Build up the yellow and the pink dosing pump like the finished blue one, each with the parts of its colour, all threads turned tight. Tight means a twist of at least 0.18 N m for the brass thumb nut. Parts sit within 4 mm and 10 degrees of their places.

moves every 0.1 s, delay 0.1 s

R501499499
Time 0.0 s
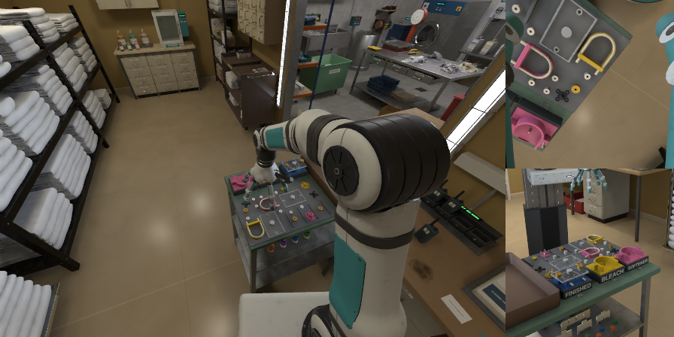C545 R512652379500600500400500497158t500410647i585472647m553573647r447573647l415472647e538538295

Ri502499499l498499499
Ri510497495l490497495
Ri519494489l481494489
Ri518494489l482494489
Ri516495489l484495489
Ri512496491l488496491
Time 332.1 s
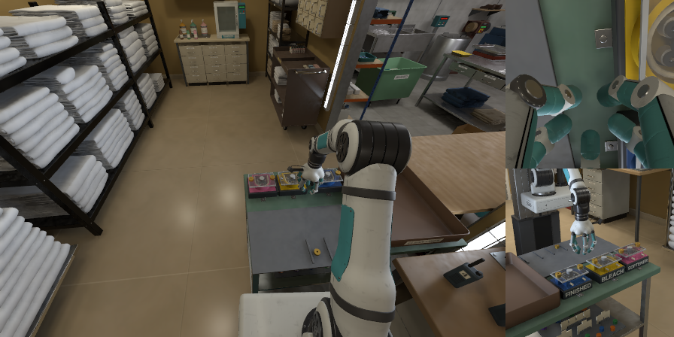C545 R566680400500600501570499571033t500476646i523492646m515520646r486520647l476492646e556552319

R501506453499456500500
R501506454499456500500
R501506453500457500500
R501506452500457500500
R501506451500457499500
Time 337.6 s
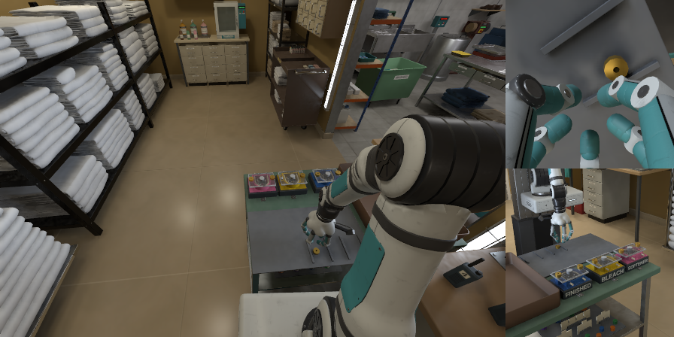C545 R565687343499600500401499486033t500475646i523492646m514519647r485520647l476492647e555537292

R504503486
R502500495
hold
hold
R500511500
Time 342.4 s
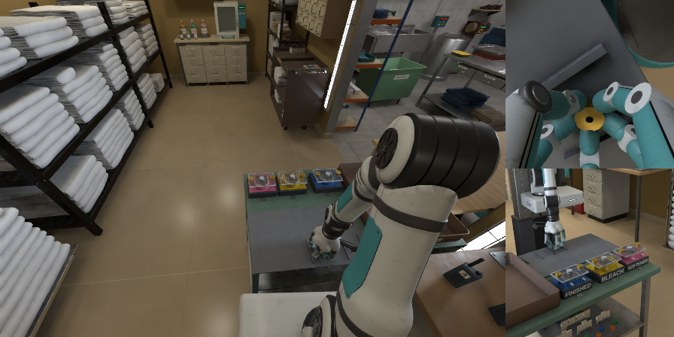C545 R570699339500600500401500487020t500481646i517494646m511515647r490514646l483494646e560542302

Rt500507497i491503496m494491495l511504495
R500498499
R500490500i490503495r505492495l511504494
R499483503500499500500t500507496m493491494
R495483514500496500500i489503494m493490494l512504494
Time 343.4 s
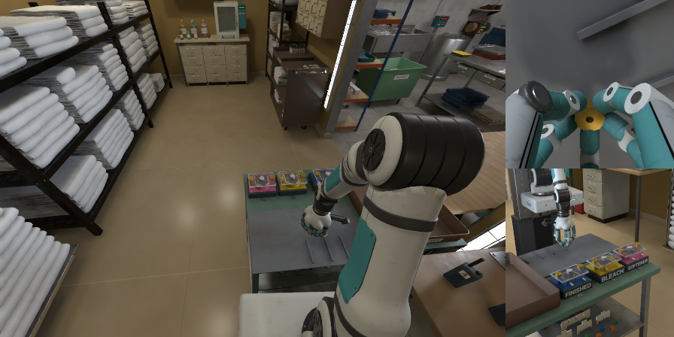C545 R562688362501600499408500461020t500482646i517494646m511515647r490514646l483494647e554542304

R483488550501477500500
R484488550500476501500
R484489550500475501500
R483488550501476500500
R483488550501477500500
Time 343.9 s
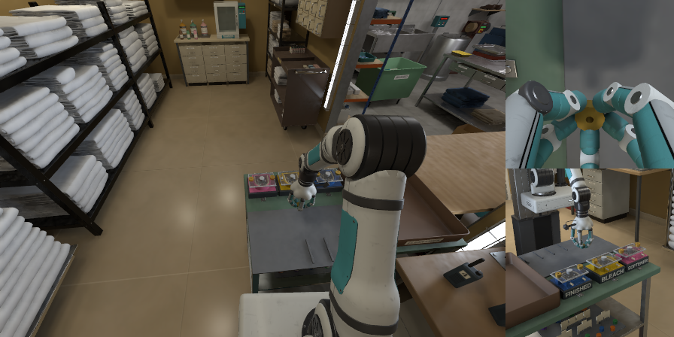C545 R552682390501600500435500424020t500482646i517494646m511515647r490514646l483494647e549549316

R483488549501477500500
R483488549501479501500
R483488549501481501500
R485490546501485500500
R487493541501489500500
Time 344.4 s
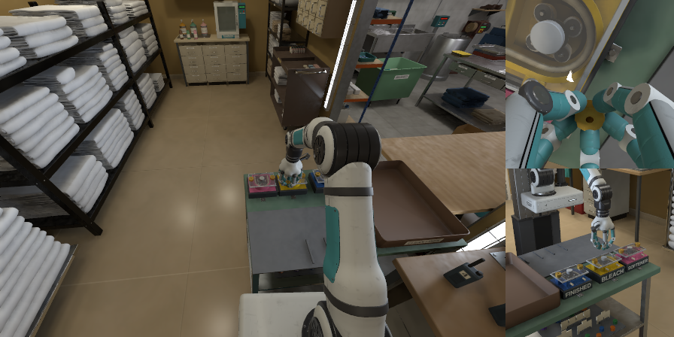C545 R542676418500600500469500405020t500482646i517494646m511515647r490514646l483494647e545562329

R491499528501494500500
R495504516
R498503506
hold
hold
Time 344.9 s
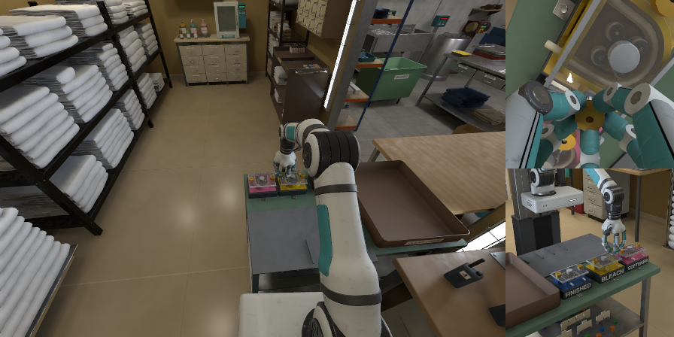C545 R539677426501600501474501404020t500482646i517494646m511515647r490514646l483494647e544569335

hold
hold
R501501499
R501502499
R501502499i488502494r505491494l512504493
R501502499
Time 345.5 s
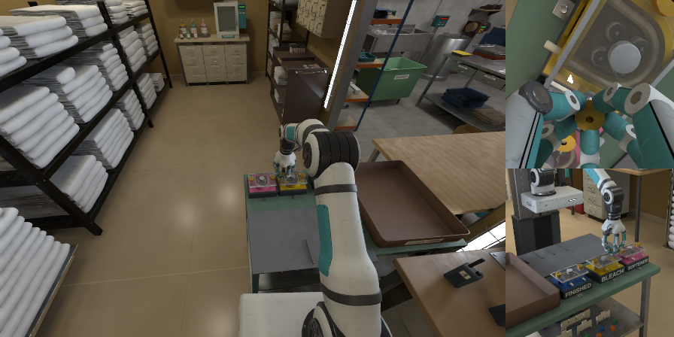C545 R539678426500600501474501404020t500482646i517494646m511515647r490514646l483494647e544569335

hold
hold
R501503499
R501505499
R501504499
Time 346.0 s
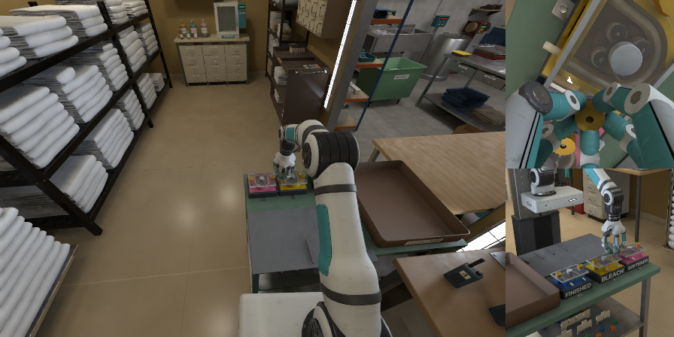C545 R539680426500600501474501404020t500482646i517494646m511515647r490514645l483494646e544570335

R501503499501501500500
R501501499501512500500
R502500500500525500500
R502500500500537501500
R502500500500546501500
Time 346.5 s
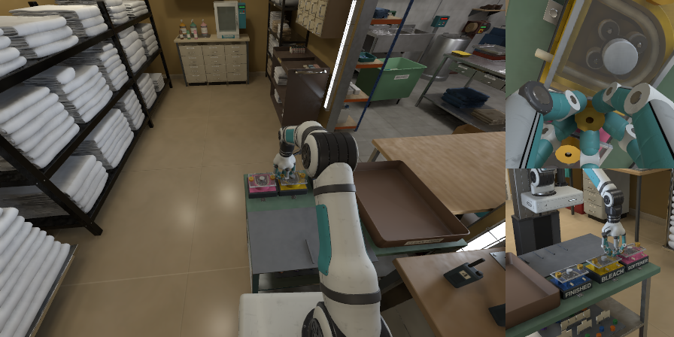C545 R539681427501600501449501414020t500482646i517494646m511515647r490514646l483494646e544570336

R502500500500550500500
R502500500500550500500
R502500499500550500500
R502500499499551500500l512502494
R502500500499552500500
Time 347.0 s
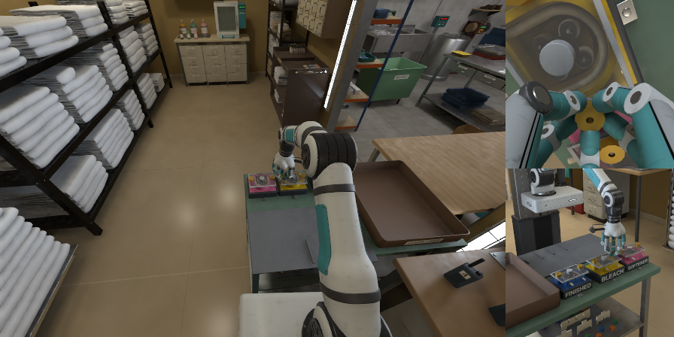C545 R539681427501600500400501491020t500482646i517494646m511515647r490514646l483494646e544571336

R502500499500553500500
R502500499500553500500
R502500499500552500500
R502500499500552500500
R502500499500553500500
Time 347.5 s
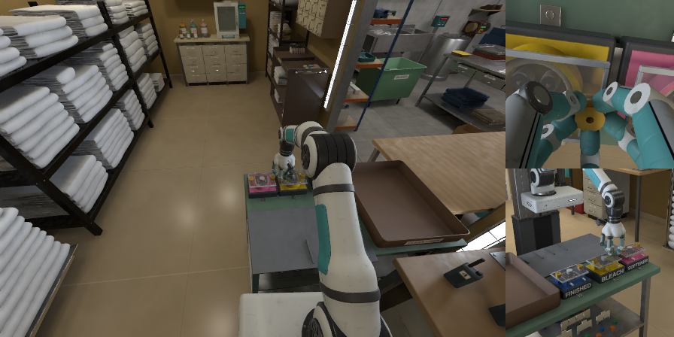C545 R539681427500600499431501572020t500482646i517494646m511514647r490514645l483494646e544572337

R502500499500553500500
R502500499500552500500
R502500499500552500500
R502500499500553501500m492491494r504491496
R502500499500553501500
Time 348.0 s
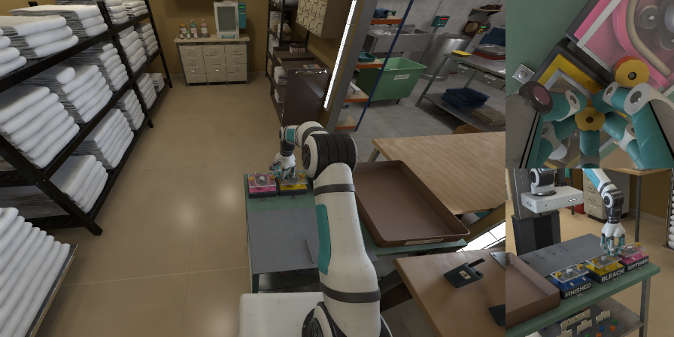C545 R539681427499600499533501594019t500482646i517494646m511514646r490514645l483493646e545571337

R502500499500552500500
R501500499500552500500
R501500499500552500500
R501500499500552500500
R501500499500551500500
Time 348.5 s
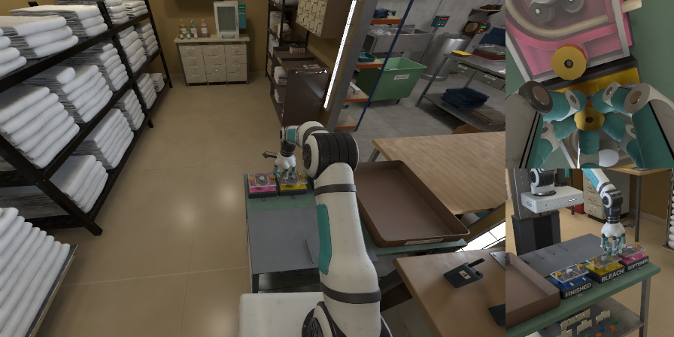C545 R539681427498600500597502523019t500481646i517494646m511514646r490513646l483493646e545571336

R501500499500550500500
R501500499500550500500
R501500499500550501500l511504494
R501500499500550501500
R501501499500548500500t500506497i492502496m495493497r504494497l508503497
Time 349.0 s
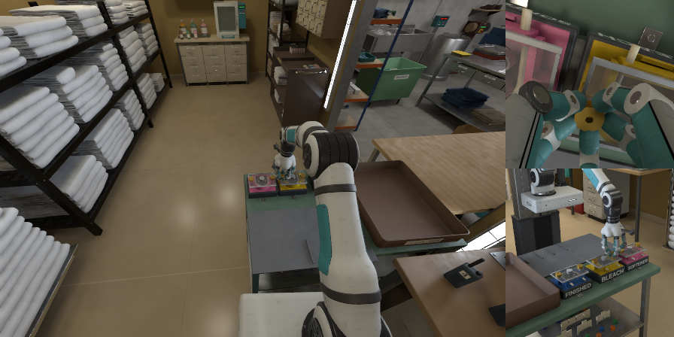C545 R539681427498600501575502433020t500482646i517494646m511515646r489514646l483493646e545570336

R501501500500540500500t500502499i498501499m499498499r501498499l503501499
R501500500500530500500t500499500i501500500m500501500r499500500l500499500
R501501499500516500500
R501501499500505500500t500499500i501499500m500500499r500500499l500499500
Rt500499500i501499500m501500500r500500499l499500500
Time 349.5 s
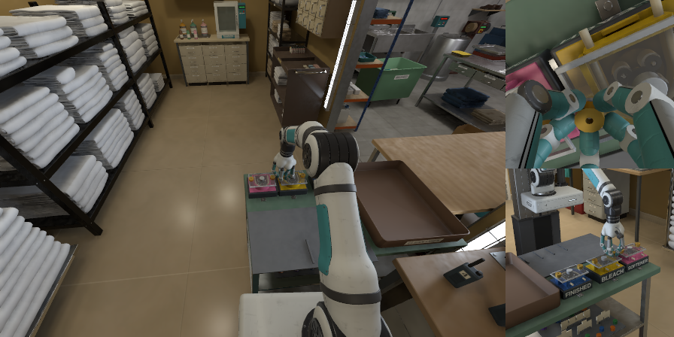C545 R539681427499600502528502404023t500480646i518494646m511516647r488515647l482492647e544570336

Rt500497500i503499500m502502500r499502500l497500500
Ri502499500r499502500l497500499
R501499499500497500500t500499500
R501498499500487500500i501500500m501501500r499502500
R501498499500475500500t500499500i502500500l499500500
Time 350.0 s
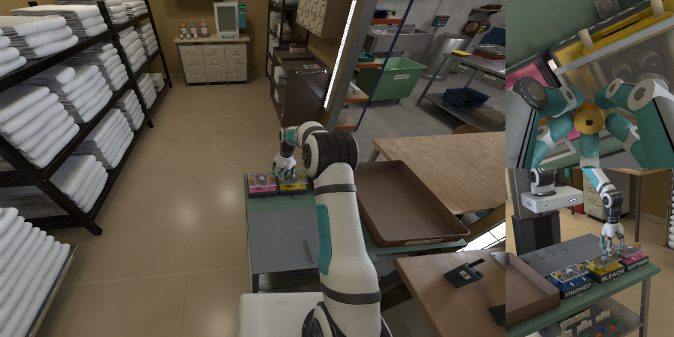C545 R539681427499600501536502407028t500478646i520493646m513518647r487517646l479492646e544570336

R501498499500462500500m500501500
R501499499500453500500m500501500
R501499499500449500500
R501499499500448500500
R501499499500448499500
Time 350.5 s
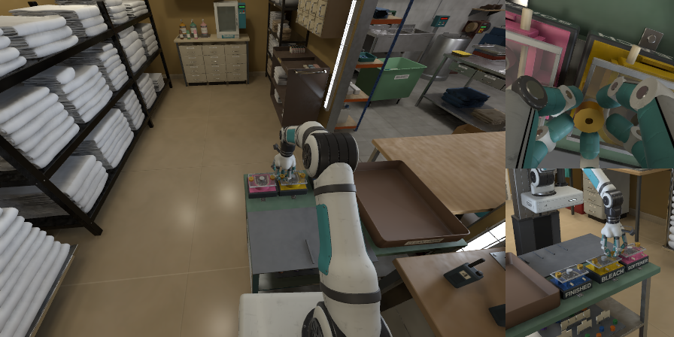C545 R539681426499600500595501468030t500477646i522493646m514519647r486518646l478492646e544571336

R501499499500449499500
R501498500500449500500
R501498500500449500500
R501499499501449500500
R501499498500448500500
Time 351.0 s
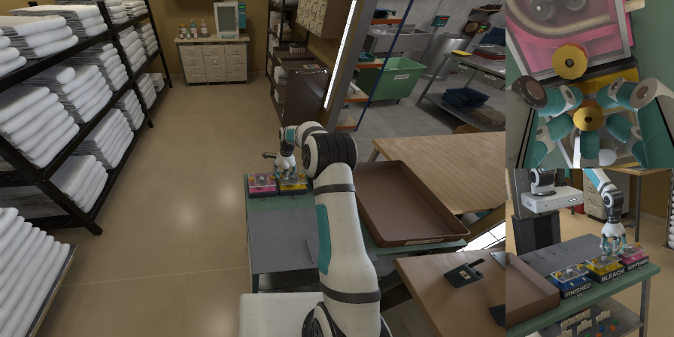C545 R539681427500600500579500561030t500477646i522493646m514519647r486518646l478492646e544571336

R501498499500448500500
R501499499500449501500
R501499499500449500500
R501499499500448500500
R500499499500448500500
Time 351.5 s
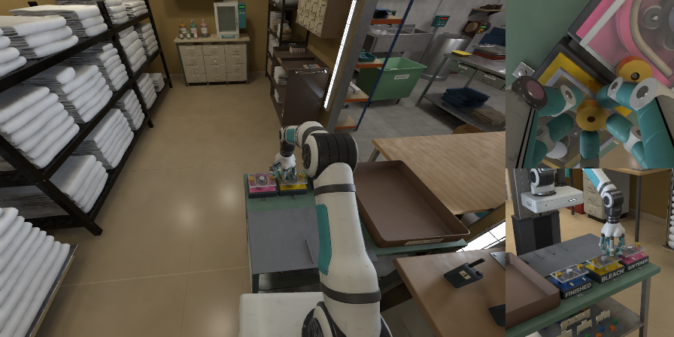C545 R539681427500600500491500600030t500477646i522493646m514519647r486518646l478492646e544571336

R501499499500449500500
R501499499500449500500
R501499499500449500500
R501499499500448500500
R501499499500448501500
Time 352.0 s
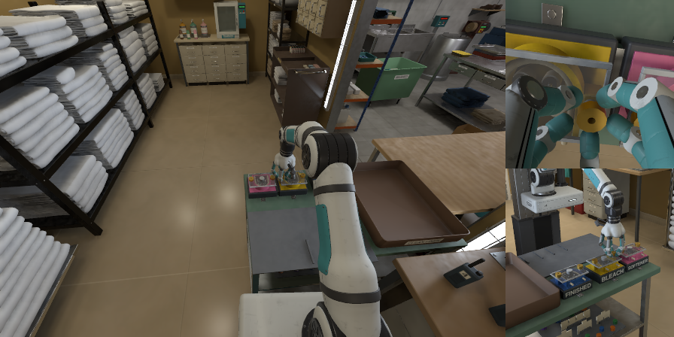C545 R539681427500600500412500547030t500477646i522493646m514519647r486518646l478492646e544571336

R501499499500449501500
R501499499501449500500
R501499499501448500500
R500498499500448500500
R501499499500449500500
